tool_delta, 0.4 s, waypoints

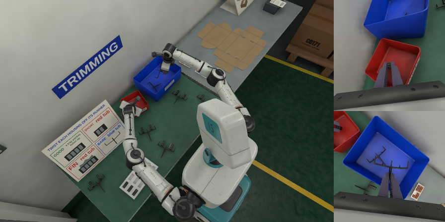R -62 1196 937, -14 97 18, 24 -14 96, 6. L -279 1293 747, -9 77 64, 88 36 -32, 13. Base. Camera 2141, -4 88 47, 100 4 0

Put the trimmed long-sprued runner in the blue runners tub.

R492522567498503510494 L496502514501500500487 B500500500
